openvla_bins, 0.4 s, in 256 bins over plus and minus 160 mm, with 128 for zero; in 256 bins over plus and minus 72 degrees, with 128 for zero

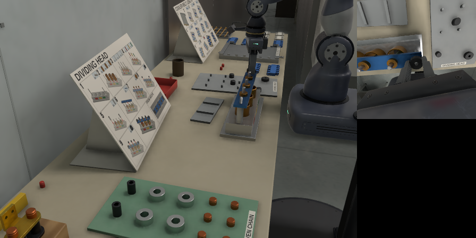R 265 -182 1276, 0 89 45, 9 -45 89, 29. Base. Camera 551, -1 -89 -46

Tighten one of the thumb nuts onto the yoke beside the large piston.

128 128 128 129 204 166 47 128 128 128
